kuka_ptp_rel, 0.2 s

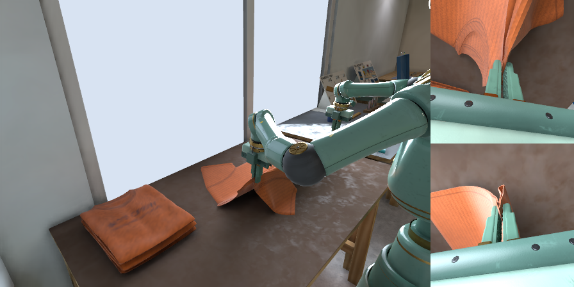R joints 55 52 -61 99 96 -104 -17, 474 -307 152, 10 -1 -100, -100 -1 -10, 5. L joints 53 51 -58 98 96 -106 -16, 477 305 154, 10 0 -100, -100 0 -10, 5. Torso joints 411. Base. Camera -24 945 632, 68 -62 -39, -69 -73 -5

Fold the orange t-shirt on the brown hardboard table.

R: PTP_REL {A1 1.54, A2 0.54, A3 0.50, A4 1.31, A5 0.60, A6 -0.95, A7 0.98}
R: GRIP(0.0)
L: PTP_REL {A1 1.40, A2 0.66, A3 0.48, A4 1.59, A5 0.17, A6 -0.59, A7 1.48}
L: GRIP(0.0)
